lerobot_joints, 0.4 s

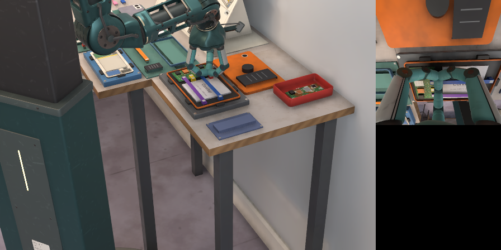R joints 32 1 95 31 -70 126, 406 -137 24, 1 0 -100, -95 -30 -1, 0, tips 0 -7 136, 6 4 136, -6 4 136. Torso joints 770. Base. Camera -898 -744 836, 74 38 -56, 44 -90 -4
{"j1.pos": 31.6, "j2.pos": 0.8, "j3.pos": 94.7, "j4.pos": 31.5, "j5.pos": -69.6, "j6.pos": 126.4, "grip.pos": 0, "thumb_x.pos": 0.0, "thumb_y.pos": -6.7, "thumb_z.pos": 135.6, "index_x.pos": 6.2, "index_y.pos": 3.6, "index_z.pos": 135.7, "middle_x.pos": -6.4, "middle_y.pos": 3.7, "middle_z.pos": 136.1, "t1.pos": 770.2, "forward.pos": 0.0, "left.pos": 0.0, "turn_left.pos": 0.0}

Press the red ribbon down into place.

{"j1.pos": 32.3, "j2.pos": 2.0, "j3.pos": 97.7, "j4.pos": 32.4, "j5.pos": -76.1, "j6.pos": 124.4, "grip.pos": 82, "thumb_x.pos": 0.0, "thumb_y.pos": -67.8, "thumb_z.pos": 152.2, "index_x.pos": 62.4, "index_y.pos": 35.9, "index_z.pos": 151.4, "middle_x.pos": -64.0, "middle_y.pos": 37.1, "middle_z.pos": 150.9, "t1.pos": 769.9, "forward.pos": 0.0, "left.pos": 0.0, "turn_left.pos": 0.0}
